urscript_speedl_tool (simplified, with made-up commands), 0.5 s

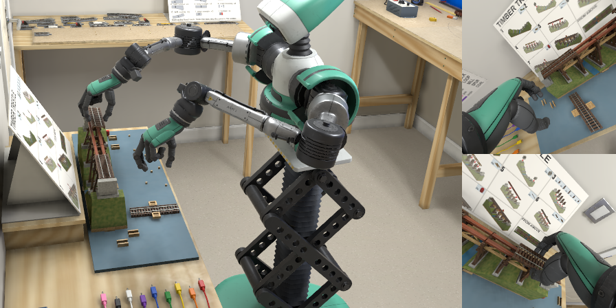R -359 792 1747, -12 99 -4, -95 -13 -28, 34, tips 15 23 124, 23 72 125, 7 72 125, -10 42 56, -22 42 51. L -148 779 1442, 0 100 0, 96 0 29, 47, tips 15 -15 125, 24 -77 125, 7 -78 125, -10 -40 66, -22 -39 59. Base. Camera 981, 3 46 89, 100 -6 0

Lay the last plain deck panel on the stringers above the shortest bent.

right: speedl(in_tool([0.001, 0.003, 0.016, 0.00, 0.00, 0.00]), a=5)
right: rq_move(204)
right: set_thumb([0.000, 0.000, 0.000])
right: set_index([0.000, 0.000, 0.000])
right: set_middle([0.000, 0.000, 0.000])
right: set_ring([0.000, 0.000, 0.000])
right: set_little([0.000, 0.000, 0.000])
left: speedl(in_tool([0.000, 0.000, 0.000, 0.00, 0.00, 0.00]), a=5)
left: rq_move(129)
left: set_thumb([0.000, 0.000, 0.000])
left: set_index([0.000, 0.000, 0.000])
left: set_middle([0.000, 0.000, 0.000])
left: set_ring([0.000, 0.000, 0.000])
left: set_little([0.000, 0.000, 0.000])
set_base([0.000, 0.000, 0.000])
